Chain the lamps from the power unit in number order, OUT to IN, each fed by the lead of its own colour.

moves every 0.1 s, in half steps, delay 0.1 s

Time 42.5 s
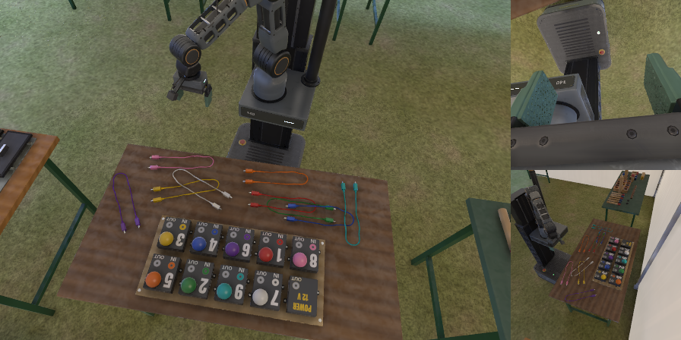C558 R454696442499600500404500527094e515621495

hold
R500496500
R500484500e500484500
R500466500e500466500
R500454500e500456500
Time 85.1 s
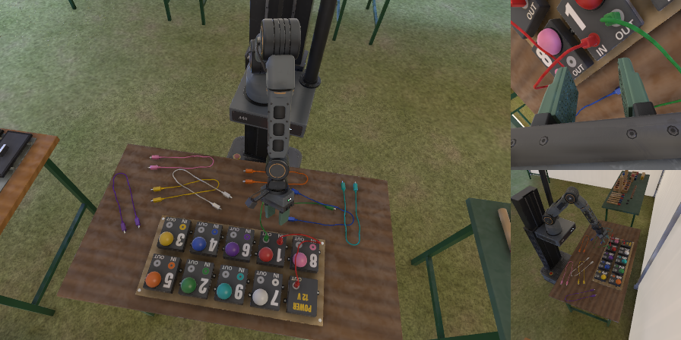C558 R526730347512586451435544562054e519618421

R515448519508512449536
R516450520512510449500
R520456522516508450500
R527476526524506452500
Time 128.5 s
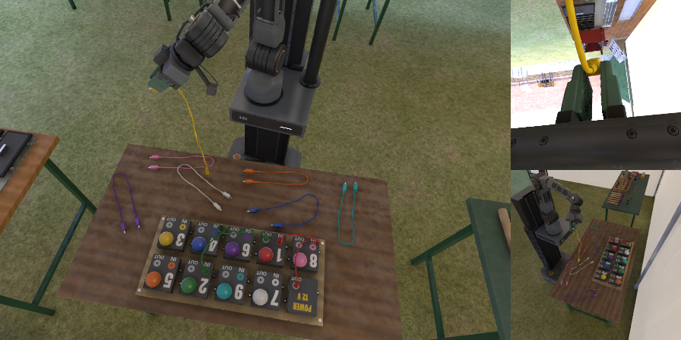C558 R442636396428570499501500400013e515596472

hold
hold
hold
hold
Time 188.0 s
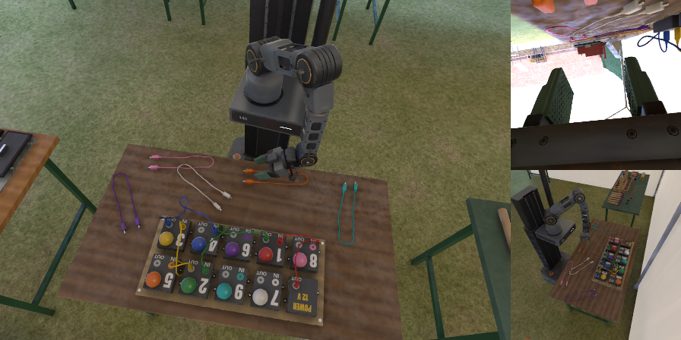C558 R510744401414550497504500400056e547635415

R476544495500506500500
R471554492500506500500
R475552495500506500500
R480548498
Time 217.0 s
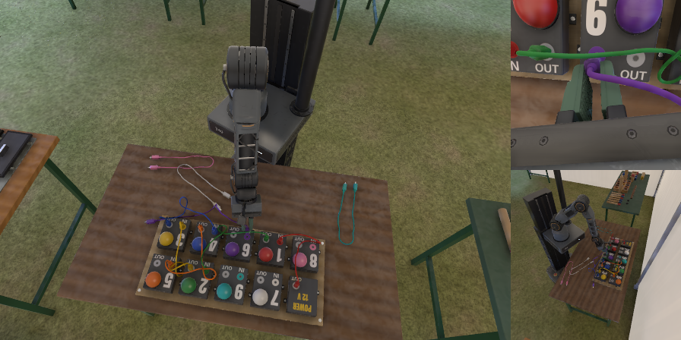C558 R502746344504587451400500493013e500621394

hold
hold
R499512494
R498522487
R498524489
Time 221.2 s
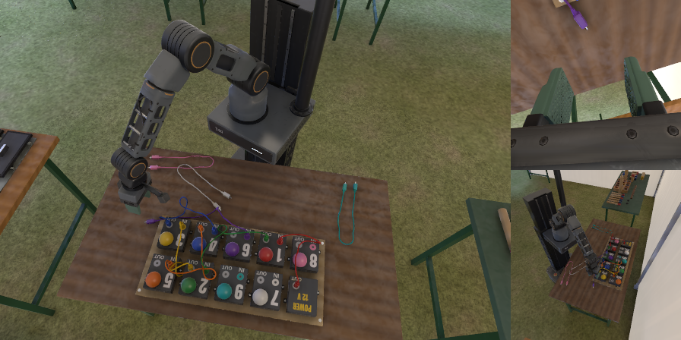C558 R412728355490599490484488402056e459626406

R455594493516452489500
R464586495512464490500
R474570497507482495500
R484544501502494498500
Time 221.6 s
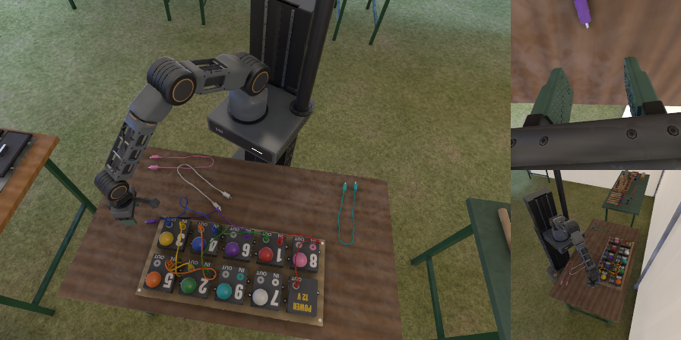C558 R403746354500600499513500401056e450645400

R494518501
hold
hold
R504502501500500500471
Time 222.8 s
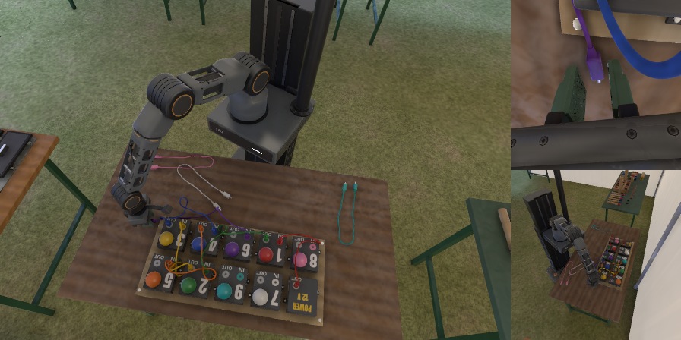C558 R412763356507600500511500401027e449652397

hold
hold
hold
R500500500500500500473
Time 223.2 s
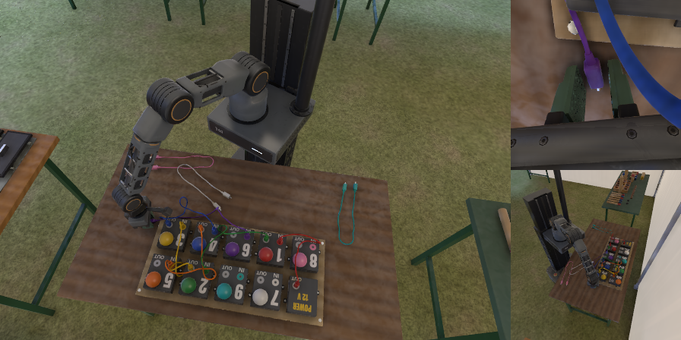C558 R412765356507600500511500401027e449653397

hold
hold
hold
hold
hold
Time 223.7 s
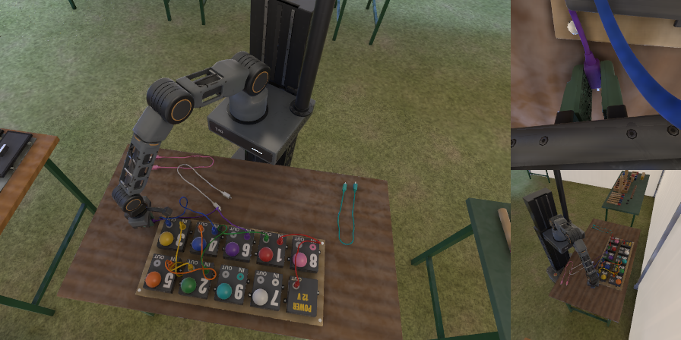C558 R412765356507600500511500401013e449653397

hold
hold
R502480502
R503462507
R510464520502508502500
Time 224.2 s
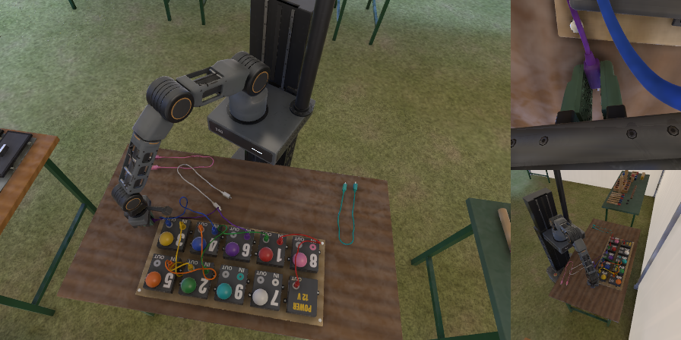C558 R412761357506600500511499401013e450649398

R519478536502516502500
R522488543502520502500
R522492545502520502500
R524496545501520504500
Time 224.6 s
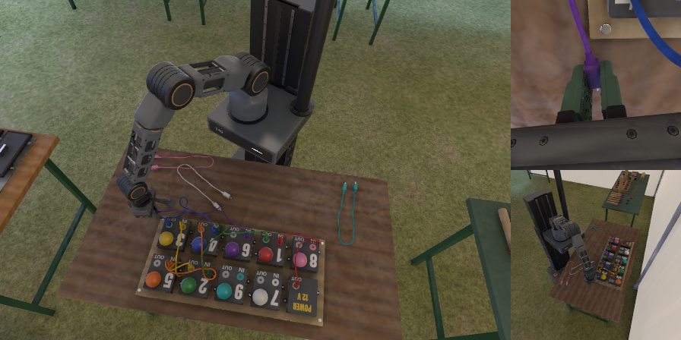C558 R417758365504600500498500400013e451641401

R524498545501520504500
R524498545499520504500
R522500545499522504500
R524502545502522502500
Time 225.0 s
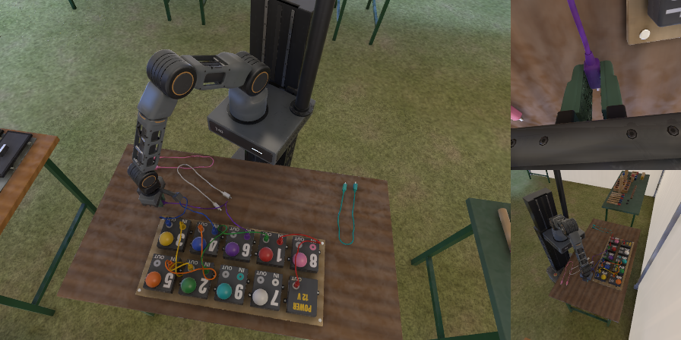C558 R421757375501600499482500402013e452635405

R524502545502520502500
R522502545501520504500
R522506545501520504500
R522510543502520502500
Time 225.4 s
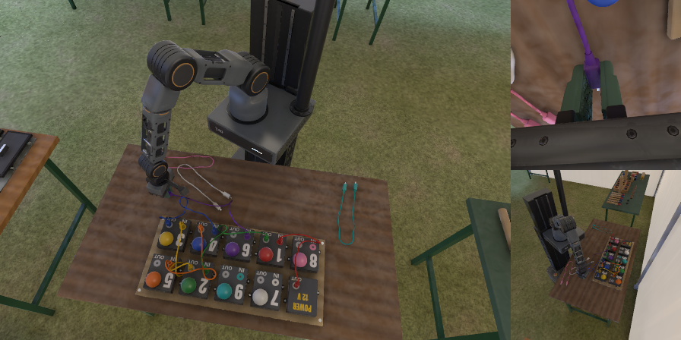C558 R426758385498600500468500405013e453631408

R521516539502518502500
R515530525502512502500
R508540512
R500530502
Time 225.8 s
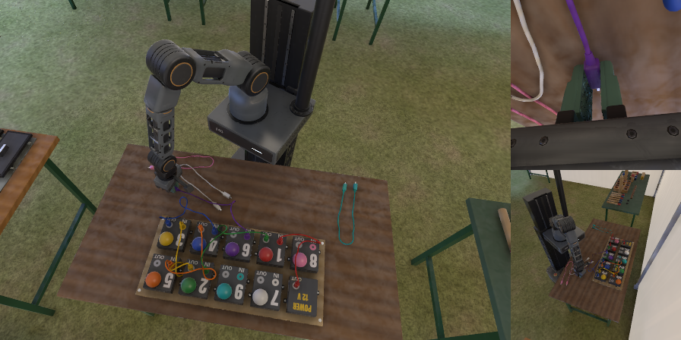C558 R430764390497600501459500409013e451634407

R498510500498500500514
R500502500
R500502500500500500500
hold
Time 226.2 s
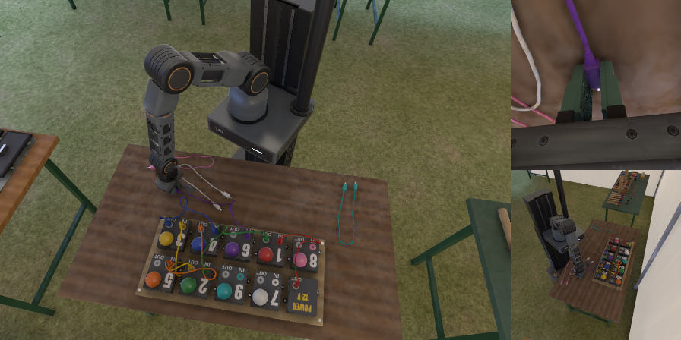C558 R429765390497600500459499409016e450635407

hold
hold
R500500502502500502500
R500498502505500507500
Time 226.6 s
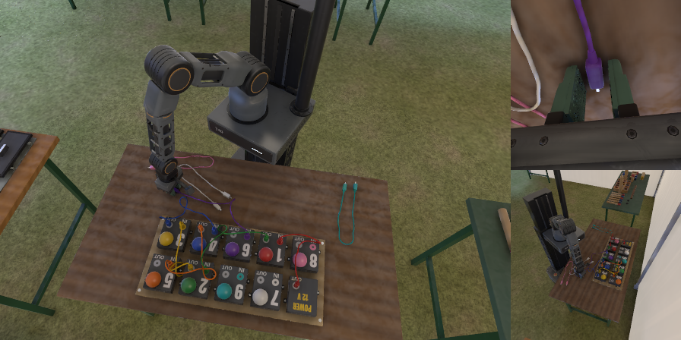C558 R429766391497600501459500409027e450635407

R500494502507500514500
R500492500509500518500
R500494500510500522500
R500494500511500525500
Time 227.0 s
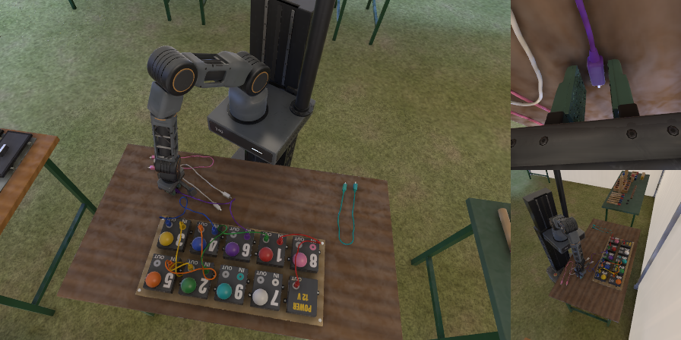C558 R430764391485599507459500409027e454634404

R498494498511500527500
R498494498512500531500
R498496500514500531500
R500496498514500531500
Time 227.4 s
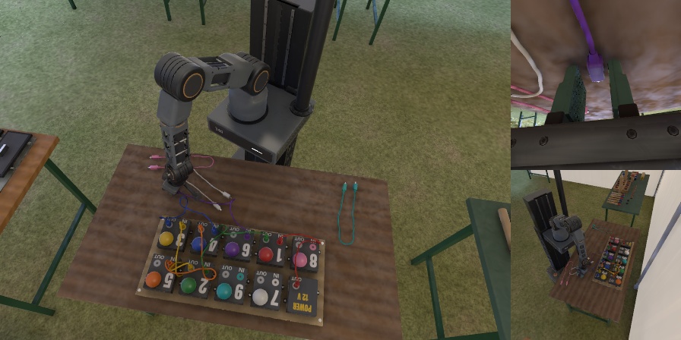C558 R430763391464592516459500409027e460635398

R500494498514500531500
R502494498514500533500
R502494500514500533500
R502496500514500531500
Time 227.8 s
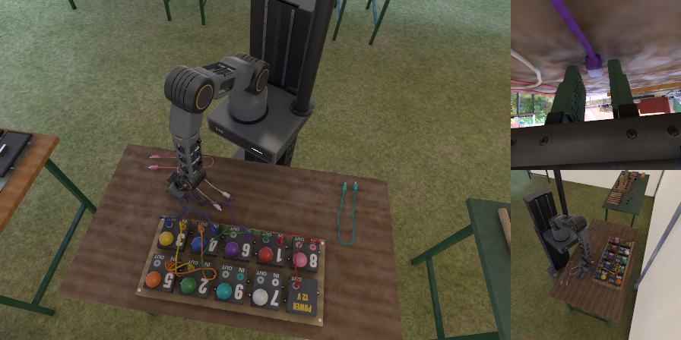C558 R430762390444579525459500409027e466639391

R502496500514500531500
R502496498514500531500
R502496498514500531500
R502500498514500531500
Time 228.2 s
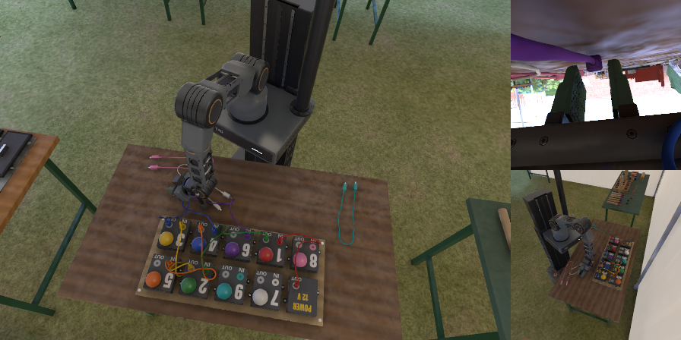C558 R430761390428561532459500409027e472647384

R502502498511500527500
R502500500507500514500
hold
R500500500500500500500
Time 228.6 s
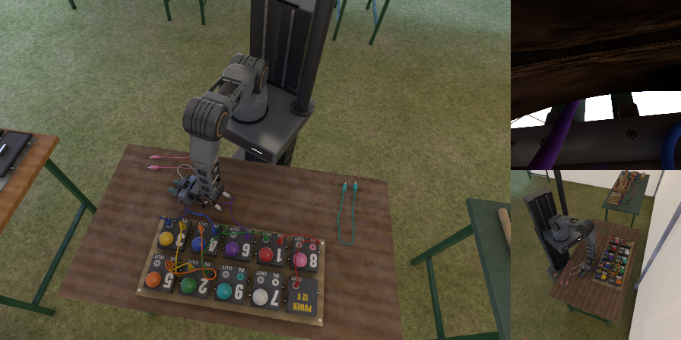C558 R431761390421550535459500409027e474652381

hold
R500500500500500500473
hold
R500500500
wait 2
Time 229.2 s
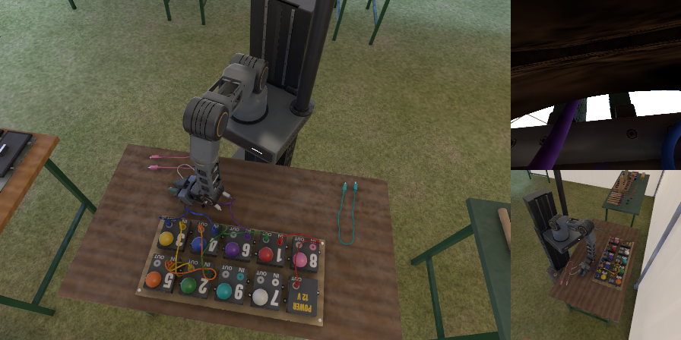C558 R431761390421550535459500409015e474652381

hold
hold
hold
R500474500498500502500
R500444500496504501500
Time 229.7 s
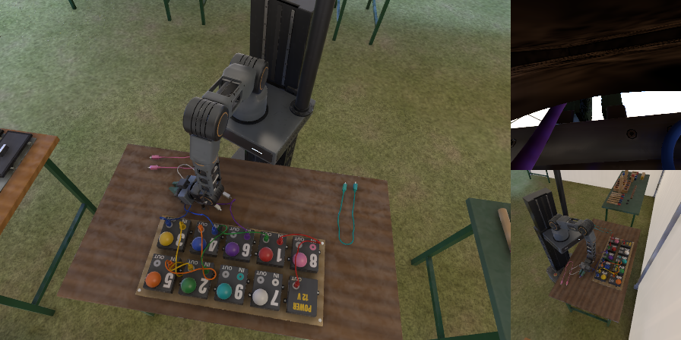C558 R431761390421550535459500409013e475651382

R498410489495518495500
R494390478496534487500
R492384470492542478500
R493390464485542473500
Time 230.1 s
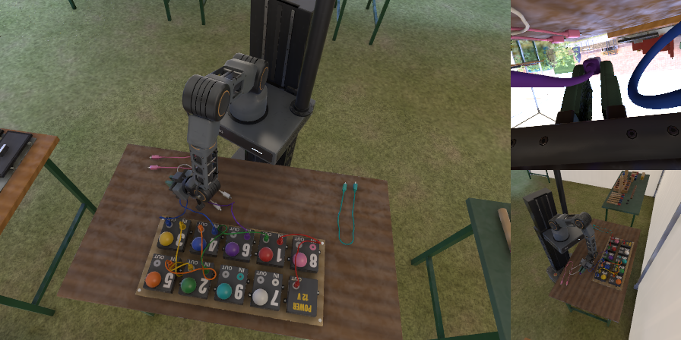C558 R430741387430556545445499417013e476631392

R491402453476538467500
R487416442471532464500
R485434432467524463500
R485446422465516462500
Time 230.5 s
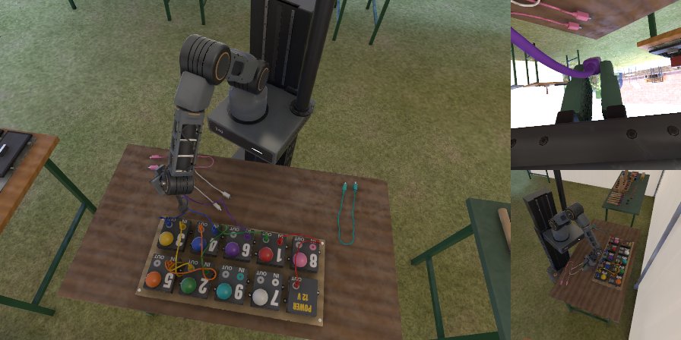C558 R428721376460578548426502433013e475619403

R484460415463510460500
R481470411459504459500
R482480409459500461500
R482486405456496465500
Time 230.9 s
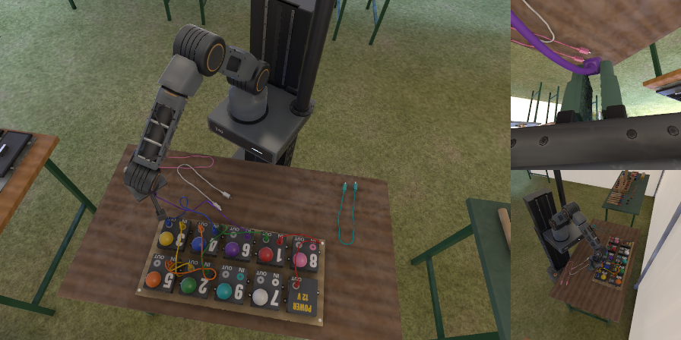C558 R424713358488596525423506437013e469620405

R485496403456492467500
R485504403456488467500
R489520402455486469500
R494538405453486470500
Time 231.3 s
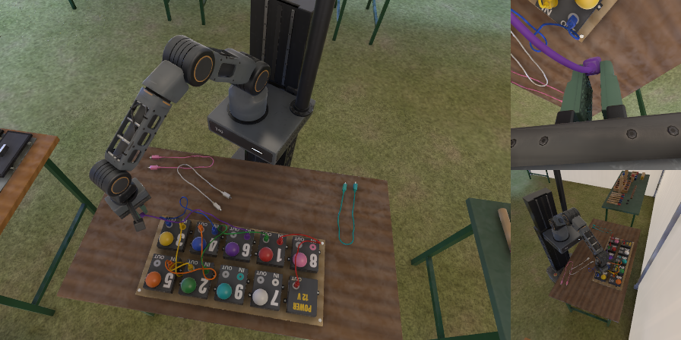C558 R421712338511599493429503430013e462629401

R502566419453486468500
R509592436460488467500
R516616458478492475500
R523624476496494487500
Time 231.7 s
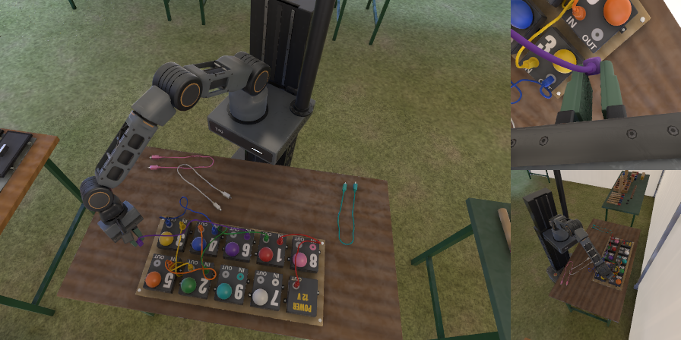C558 R421726321534588467436496423013e453648395

R523606488503496495500
R516580493505496497500
R509542498
hold
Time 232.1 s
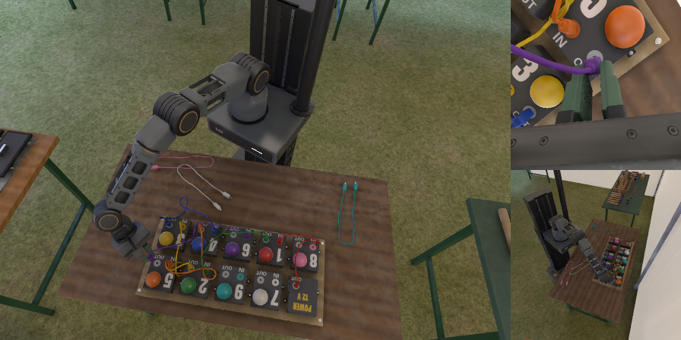C558 R425746318540587469438500421013e453662391

hold
hold
R502516502
R505528503
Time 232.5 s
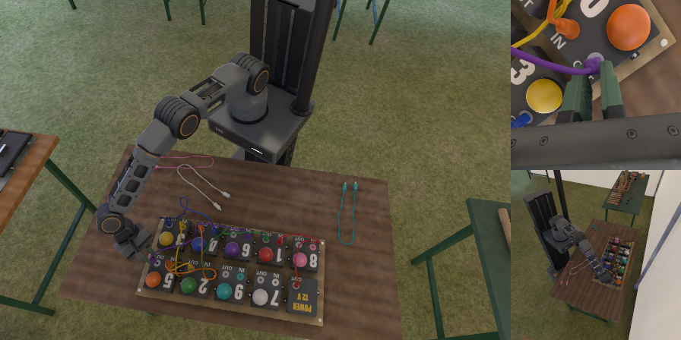C558 R425746318539587469438500421013e453663391

R504528503
R502518500
R502516502
R502520502
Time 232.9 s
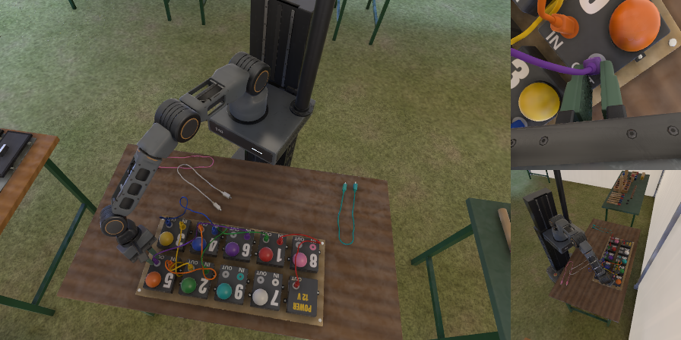C558 R426751319539587469438500421013e452665391

R504526503
R505528503502500500500
R505526503
hold
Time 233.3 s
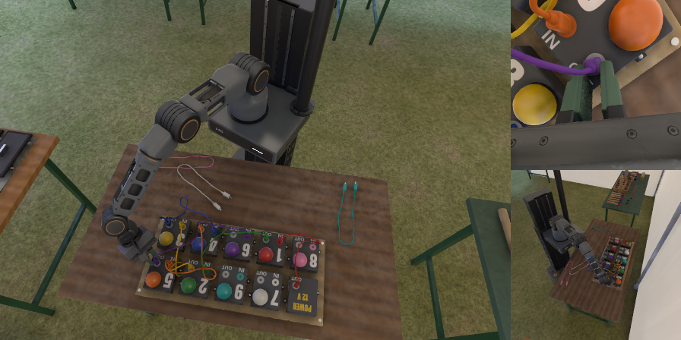C558 R426753319539586468438499421013e452667391

hold
R502512502504500501504
R500502502504500501510
R500500502
hold
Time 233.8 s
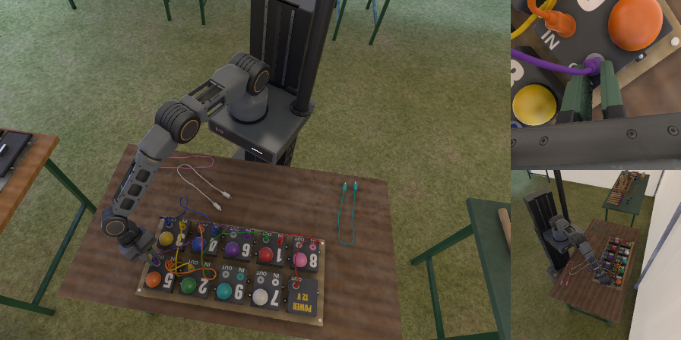C558 R426753319540586469438500421019e452667391

hold
R500494500
R491476506500502500500
R481454515500506500500
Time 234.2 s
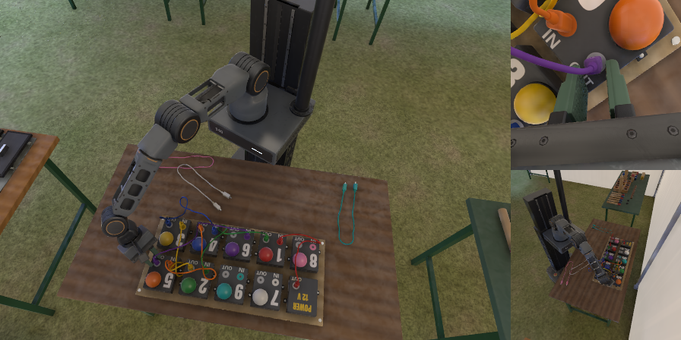C558 R425751320539587469438500422023e452665391

R477434522504522493500
R478424526505538483533
R480420527506546479500
R485420525507548477500
